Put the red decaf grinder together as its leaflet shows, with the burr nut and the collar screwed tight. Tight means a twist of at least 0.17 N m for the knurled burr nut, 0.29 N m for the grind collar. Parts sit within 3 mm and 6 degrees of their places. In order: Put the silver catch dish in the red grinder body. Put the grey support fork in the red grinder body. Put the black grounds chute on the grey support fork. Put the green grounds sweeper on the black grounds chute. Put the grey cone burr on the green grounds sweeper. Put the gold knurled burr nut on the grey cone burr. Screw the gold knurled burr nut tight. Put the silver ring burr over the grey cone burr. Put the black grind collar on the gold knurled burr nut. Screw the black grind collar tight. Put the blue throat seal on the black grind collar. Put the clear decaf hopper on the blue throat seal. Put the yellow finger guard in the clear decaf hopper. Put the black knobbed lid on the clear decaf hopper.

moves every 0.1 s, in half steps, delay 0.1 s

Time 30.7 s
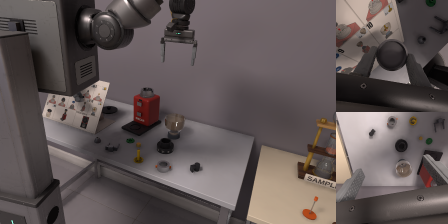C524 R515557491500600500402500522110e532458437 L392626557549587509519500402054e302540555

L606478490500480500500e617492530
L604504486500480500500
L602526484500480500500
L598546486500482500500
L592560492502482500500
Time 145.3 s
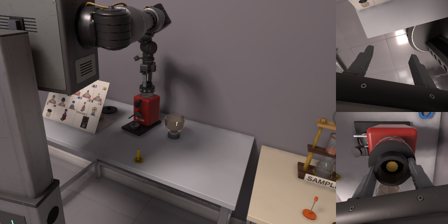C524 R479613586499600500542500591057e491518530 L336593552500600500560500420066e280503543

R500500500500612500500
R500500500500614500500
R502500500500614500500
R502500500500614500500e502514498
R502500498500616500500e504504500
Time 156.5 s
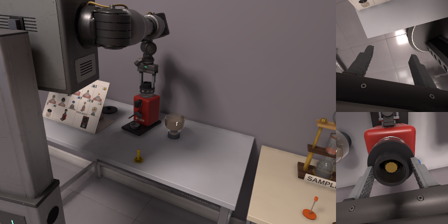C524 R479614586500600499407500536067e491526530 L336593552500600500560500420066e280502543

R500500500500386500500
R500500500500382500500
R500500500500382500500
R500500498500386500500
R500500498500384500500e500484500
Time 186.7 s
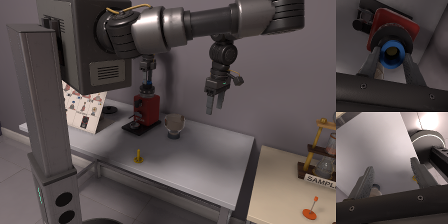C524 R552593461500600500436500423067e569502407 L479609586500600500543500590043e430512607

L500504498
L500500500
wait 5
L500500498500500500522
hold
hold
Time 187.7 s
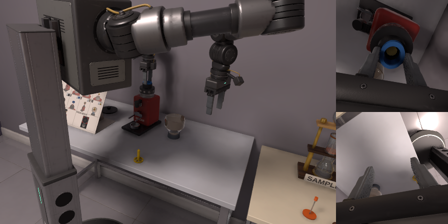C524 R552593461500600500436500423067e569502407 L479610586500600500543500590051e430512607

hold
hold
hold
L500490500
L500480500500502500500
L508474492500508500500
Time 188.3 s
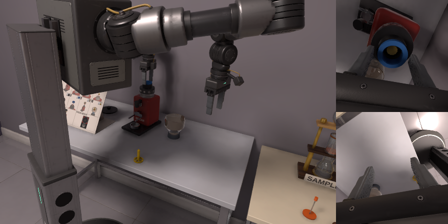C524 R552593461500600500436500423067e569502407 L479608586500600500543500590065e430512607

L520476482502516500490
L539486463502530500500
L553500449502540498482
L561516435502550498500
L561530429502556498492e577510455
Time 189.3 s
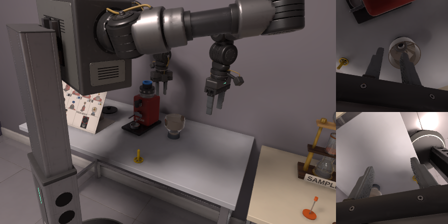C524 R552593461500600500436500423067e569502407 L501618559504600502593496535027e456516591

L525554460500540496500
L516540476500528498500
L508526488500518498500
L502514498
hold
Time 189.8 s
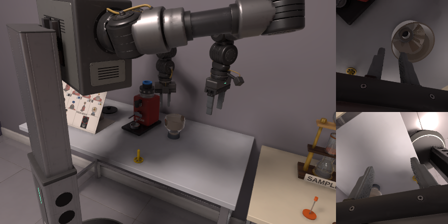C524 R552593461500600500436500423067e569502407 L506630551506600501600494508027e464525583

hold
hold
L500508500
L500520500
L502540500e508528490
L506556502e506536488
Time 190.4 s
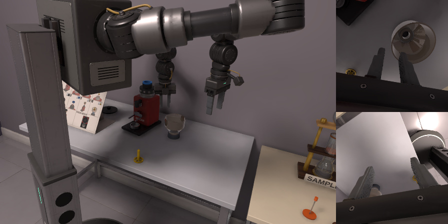C524 R552593461500600500436500423067e569502407 L506632551506600501600494508027e464527583

L506562502e504544488
L504562502e502548488
L502558500e496554492
L502550500e492556494
L502538500e494540494
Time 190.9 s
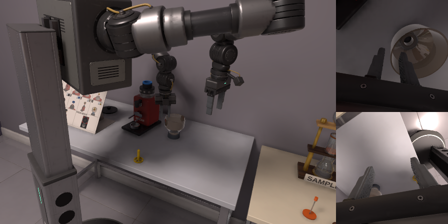C524 R552593461500600500436500423067e569502407 L508647551506600501600494508027e465539580

L502526500
L500514500
hold
hold
hold
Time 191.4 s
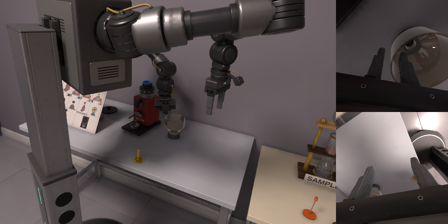C524 R552593461500600500436500423067e569502407 L508653551506600501600494508027e465545579

L500498500500500500473
hold
hold
L500500500
hold
hold
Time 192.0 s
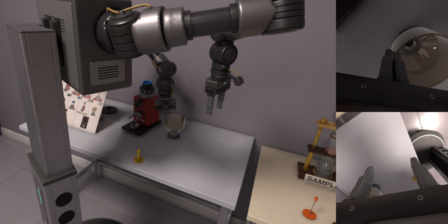C524 R552593461500600500436500423067e569502407 L508653551506600501600494508003e465545579

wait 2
L500490500
L500476500
L500454502
L494434504
L486414512
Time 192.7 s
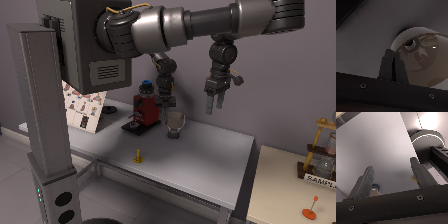C524 R552593461500600500436500423067e569502407 L508648552506600501600494508002e465542580

L476406522e475426540
L469404533e465418545
L465404537
L463406541
L463408543
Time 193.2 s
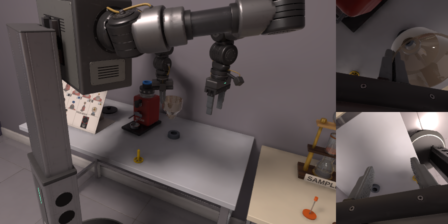C524 R552593461500600500436500423067e569502407 L502625558506600501599494508002e458523590

L465408547498498500500
L467410551
L467412553500500500500e438430527
L467410553
L465414553
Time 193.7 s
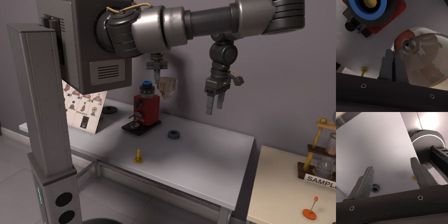C524 R552593461500600500436500423067e569502407 L493601570506600500599494509002e443506600

L463418555
L463430553
L465446547
L473466535
L480484520
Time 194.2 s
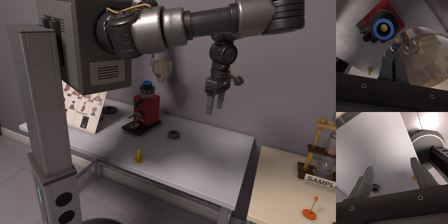C524 R552593461500600500436500423067e569502407 L484582583506600500599494508002e426493604

L490494508
L496498502
L500500500
hold
hold
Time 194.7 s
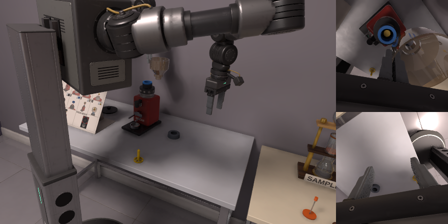C524 R552593461500600500436500423067e569502407 L481580586506600500599494508002e422492605

hold
hold
L490500498
L478502498e480496504
L456504497e464496509
L440506495
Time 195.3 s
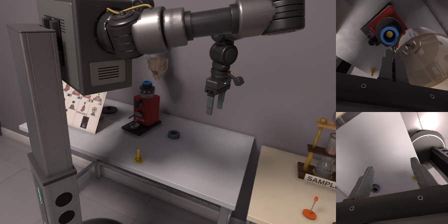C524 R552593461500600500436500423067e569502407 L478581586506600501599494509002e420492606

L436506493
L444508495
L466512497
L486514498
L498510498
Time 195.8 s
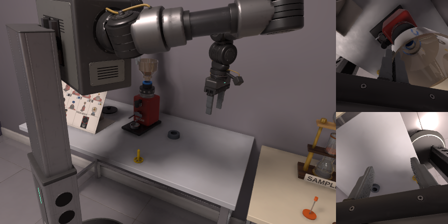C524 R551593461500600500436500423067e569502407 L465583585506600500599494509002e410493609

hold
hold
hold
hold
hold
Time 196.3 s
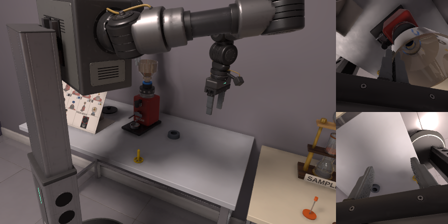C524 R552593461500600500436500423067e569502407 L465584585506600500599494509002e410494609

hold
L500500500
L500504500
L500508500502500500500
L500510500
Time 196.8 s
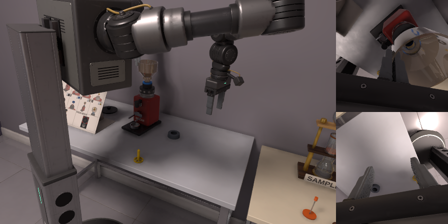C524 R552593461500600500436500423067e569502407 L465585585506600501599494508002e410495609

L500510500
L500510500
L500512500
L500512500
L500512500
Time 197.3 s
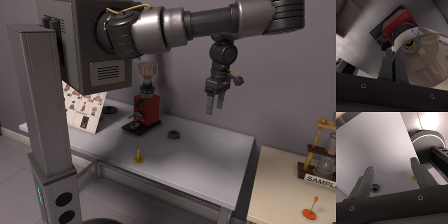C524 R552593461500600500436500423067e569502407 L465588585506600501599494508002e411496610

L500510500
L500508500
L500506500
L500498500
L500498500
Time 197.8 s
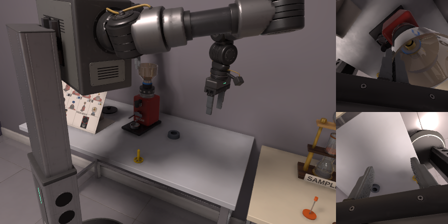C524 R551593461500600500436500423067e569502407 L465589585506600501599494508002e411498610

hold
L500500500
hold
hold
L500500500500500500516
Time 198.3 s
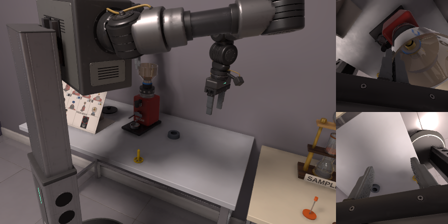C524 R552593461500600500436500423067e569502407 L466589585506600501599494508002e411498610

hold
hold
hold
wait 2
L498488500
L498476500
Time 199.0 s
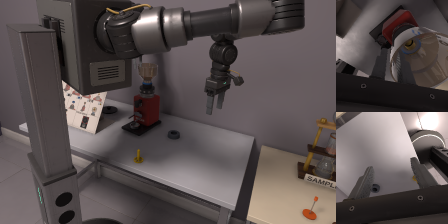C524 R552593461500600500436500423067e569502407 L466589585506600501599494508018e411498610

L500462498
L502456490
L507460468
L513474444500500500503
L517488418
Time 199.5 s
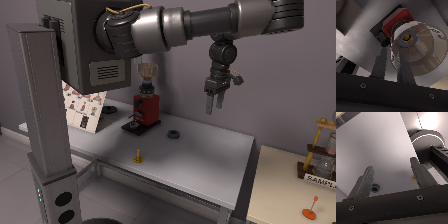C524 R551593461500600500436500423067e569502407 L466580582506600501599494509018e411492608

L520502402500504500500e577480471
L516526398500514502500
L510548400498522502500
L504566410498526502500
L503574418498528502503
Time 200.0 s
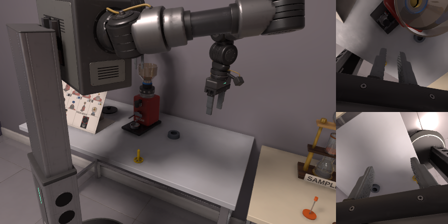C524 R552593461500600500436500423067e569502407 L470584558505600501600495500021e431491601

L503578422498528502500
L505580422500528502504
L507580420500528502500e593570440
L509580418500528502500e587572436
L509578420500528502500e577574435
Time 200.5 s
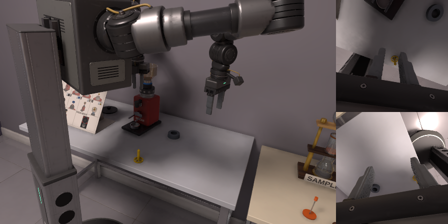C524 R552593461500600500436500423067e569502407 L471604538503600500597497475025e456508590

L509578420500528500500
L509576420500526500500
L509576422500526502504
L511576420500528502500
L511576420500528500505
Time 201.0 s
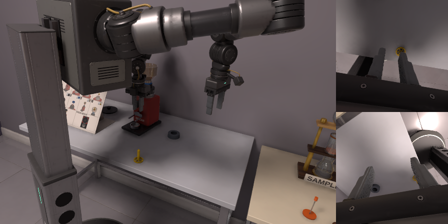C524 R552593461500600500436500423067e569502407 L473625517501600499588499452025e473528571

L511576418500526500500
L511576422502522500500e519580422
L511570430e505584436
L507560444500504500500
L505544462
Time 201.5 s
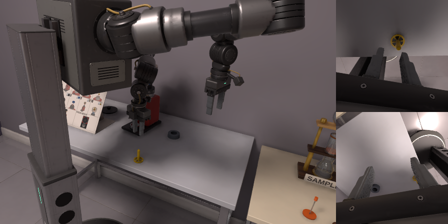C524 R552593461500600500436500423067e569502407 L476645496500600500577500436030e479549551

L504528480
L502514490
L500504498500500498500
hold
hold
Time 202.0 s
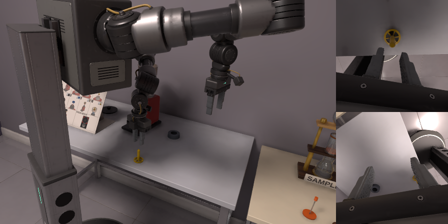C524 R552593461500600500436500423067e569502407 L477651491500600500576500436030e479556545

hold
L500508500
L500520500e488528504
L500536502e478548506
L502548502e476550502
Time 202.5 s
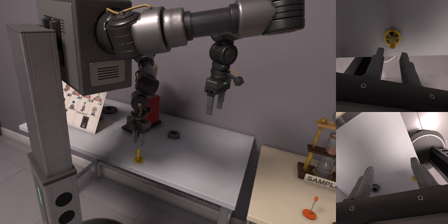C524 R552593461500600500436500423067e569502407 L477654491500600500576500436030e478558545

L502552502e472552503
L502550500e470552503
L498540500e472546503
L500526500e480532502
L500512500
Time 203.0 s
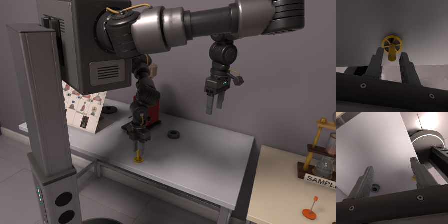C524 R552593461500600500436500423067e569502407 L477666491500600500576500435030e471571546

hold
L500500500
hold
L500500500500500500469
hold
hold
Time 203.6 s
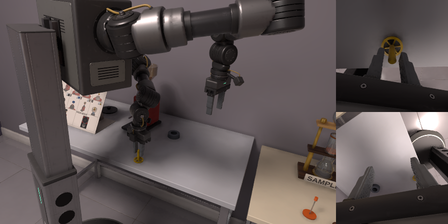C524 R552593461500600500436500423067e569502407 L477667491500600500576500435021e470573546

hold
hold
hold
L500488500
L500476504
L500456516500498500500
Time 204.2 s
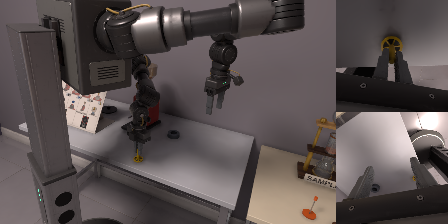C524 R552593461500600500436500423067e569502407 L478665491500600500576500435012e470573546

L503442530500494500500
L507426550500492500500e515434552
L507420564500490502500e519410562
L507414572500488502500e519390564
L507416574500488502500e507396564
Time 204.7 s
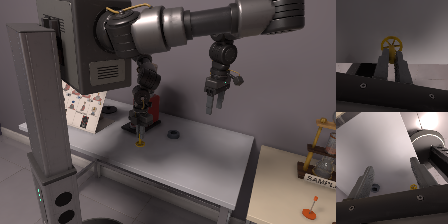C524 R552593461500600500436500423067e569502407 L479648502500600500580500440012e473559556

L507416572500488502500e495402564
L507416570500488500500e489396562
L507412570500488500500e483392556
L507412568500488502500
L509410566500488502500
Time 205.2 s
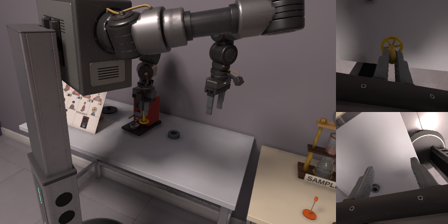C524 R552593461500600500436500423067e569502407 L481626520501600500586499449012e472532572

L509412564500490500500
L507410564500490500500
L507410562500488500500
L507408560500488502500
L507406560500488502500e444402527
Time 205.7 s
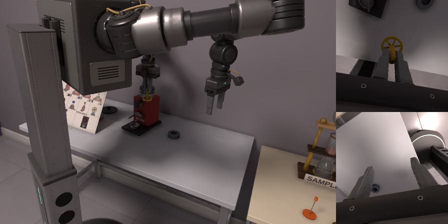C524 R552593461500600500436500423067e569502407 L483603537501600500591499459012e461511586

L505406560500488500500e440394517
L503408558500488500500e436408517
L501410562500488500500
L501412568500488500500
L495422576500490500500
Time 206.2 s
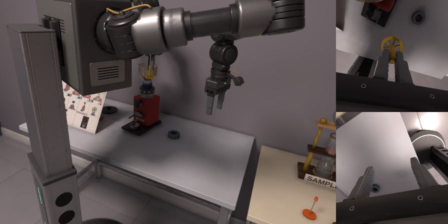C524 R552593461500600500436500423067e569502407 L484578552501600500595499469012e445488592

L492434586500490502500e432444509
L486456596500488502500e432456511
L482478600502488500500e438482519
L480502594502488500500e450510527
L481516580502492500500e466516523
